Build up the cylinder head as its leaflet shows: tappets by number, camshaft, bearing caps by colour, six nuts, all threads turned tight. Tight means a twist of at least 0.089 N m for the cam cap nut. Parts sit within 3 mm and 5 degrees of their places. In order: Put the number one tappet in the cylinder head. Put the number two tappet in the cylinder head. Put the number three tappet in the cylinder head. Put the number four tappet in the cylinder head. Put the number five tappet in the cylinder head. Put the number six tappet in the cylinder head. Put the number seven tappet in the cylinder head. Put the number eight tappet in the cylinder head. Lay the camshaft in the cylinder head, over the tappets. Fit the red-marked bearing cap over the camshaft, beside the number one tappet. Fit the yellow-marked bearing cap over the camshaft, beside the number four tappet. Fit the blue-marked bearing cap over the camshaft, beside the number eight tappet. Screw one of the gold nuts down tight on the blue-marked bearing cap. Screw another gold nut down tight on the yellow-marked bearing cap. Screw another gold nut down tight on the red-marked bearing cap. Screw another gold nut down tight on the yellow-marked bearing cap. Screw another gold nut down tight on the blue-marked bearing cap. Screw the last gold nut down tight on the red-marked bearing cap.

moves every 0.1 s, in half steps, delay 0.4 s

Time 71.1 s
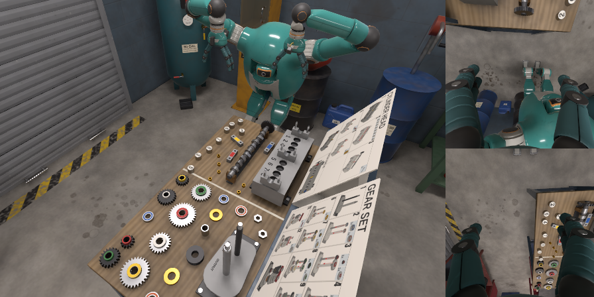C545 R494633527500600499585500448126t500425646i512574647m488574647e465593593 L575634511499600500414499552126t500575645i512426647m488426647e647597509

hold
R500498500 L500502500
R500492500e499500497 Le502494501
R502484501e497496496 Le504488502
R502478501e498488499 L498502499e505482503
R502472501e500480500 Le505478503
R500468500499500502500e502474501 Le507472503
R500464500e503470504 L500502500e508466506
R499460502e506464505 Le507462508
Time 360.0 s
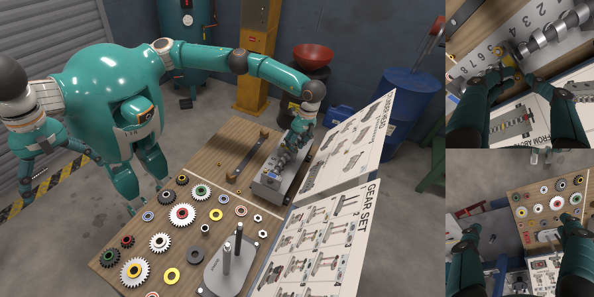C545 R415605333501600500569500573126t500425646i512574647m488574647e346573343 L572663419500600500588500547016t500517646i512484647m488484646e517604469

L498502499500394500500
L500502500500434500500
L500500500500478500500
hold
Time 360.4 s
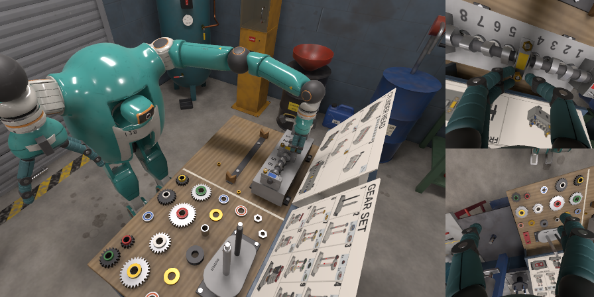C545 R415606333501600500569500573126t500425646i512574647m488574647e346573344 L571664419500600500521500598016t500517646i512484647m488484646e517603470

hold
L500500500499484502500t500495500i500505500m500504500
L500500500499466502500m500505500
L498502499502466501500t500494500i500506500
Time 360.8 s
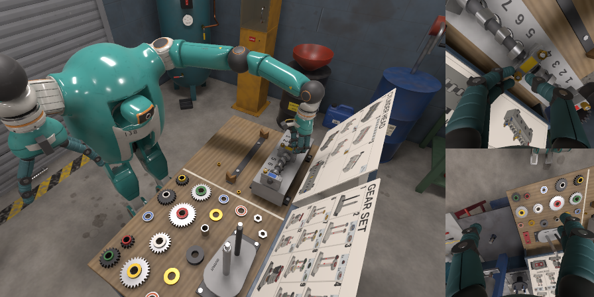C545 R415605333501600500569500573126t500425646i512574647m488574647e346573344 L571664419500600500481500598016t500517646i512484647m488484646e517603470

L500500500502474501500t500494500i500506500m500505500
L500500500500486500500t500494500i500506500m500505500
L500500500498508499500t500500499i500506499m500505500
L502500501498554499500t500497498i500503498m500501499
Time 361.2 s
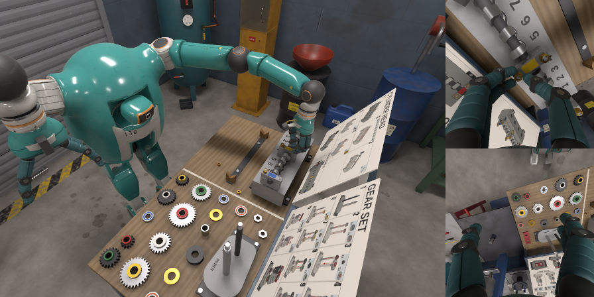C545 R415605333501600500569500573126t500425646i512574647m488574647e346573344 L571664419500600500466500594009t500513646i512488647m488488647e517603470

L502500501500596500500t500493497i500505498m500503498
L502500501500614500500t500489496i500507497m500504498
L502500501498618499500i500508497m500505498
L503500499498620499500m500506498
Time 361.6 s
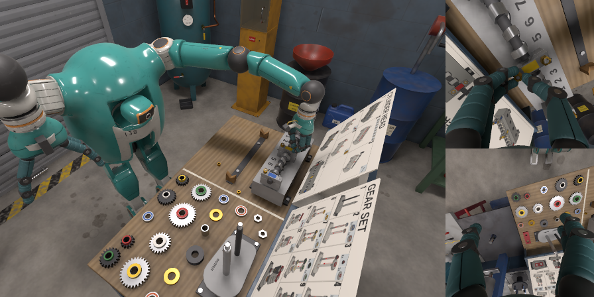C545 R415605333501600500569500573126t500425646i512574647m488574647e346573344 L571664419500600499466500594004t500512646i512491648m488491647e517603470

L501500498498618499500m500506497
L501500498498618499500
L501500498498618499500
L501500498498618499500
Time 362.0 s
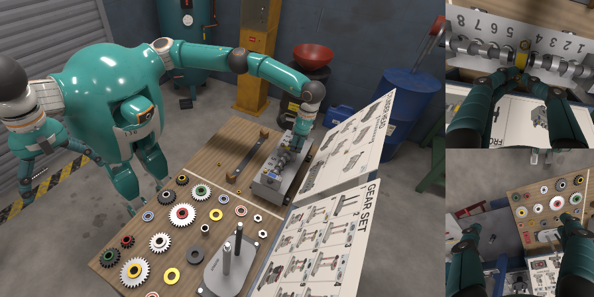C545 R415605333501600500569500573126t500425646i512574647m488574647e346573344 L572664419500600500549500587001t500509645i512491647m488491646e517604470

L498500499498620499500
L498500499498620499500
L500500500498618499500
L498500499498618499500
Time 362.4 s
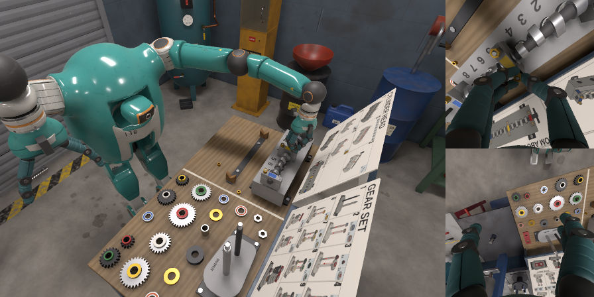C545 R415605333501600500569500573126t500425646i512574647m488574647e346573344 L572664418500600500599500517001t500509646i512492647m488491646e516605468

L497500501499618497500
L499500502499618497500
L499500502500620500500
L498500504500618500500
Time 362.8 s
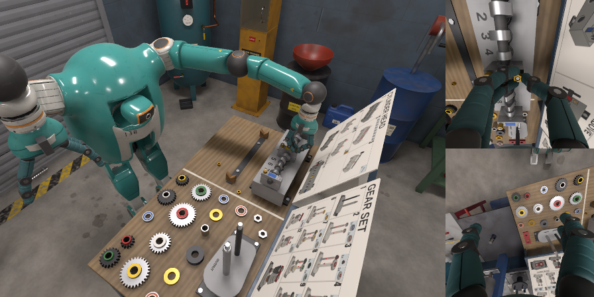C545 R415606333501600500569500573126t500425646i512574647m488574647e346573344 L572664418500600499574500433001t500510646i512492647m488491646e516605467

L498500504498618499500
L500500504498618499500
L500500504498618499500
L502500505498618499500
